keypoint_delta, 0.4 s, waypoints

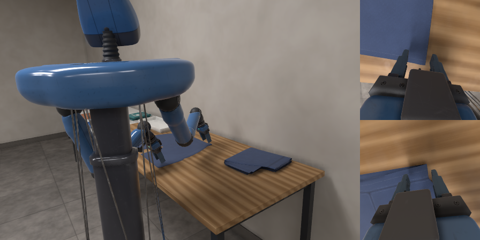R 159 580 1705, 33 92 20, 52 0 -86, 54. L -148 578 1391, 32 93 19, 52 0 -85, 54. Base. Camera 628, -1 24 97, 100 5 0

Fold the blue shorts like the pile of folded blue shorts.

R502528500500501499499501498 L508527502488506492489506493 B500500500
